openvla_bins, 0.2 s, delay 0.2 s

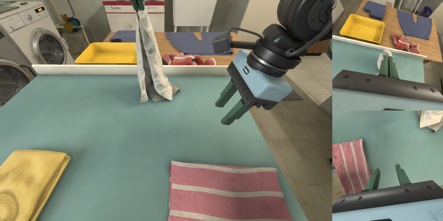R 137 1 318, -24 63 74, -1 -76 65, 44. L -60 -234 291, 0 -6 100, 100 1 0, 2. Base. Head 0 48. Camera 1149, 0 -67 -74

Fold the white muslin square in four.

130 118 135 129 115 139 108 128 124 121 133 128 128 0 128 128 128 128 128
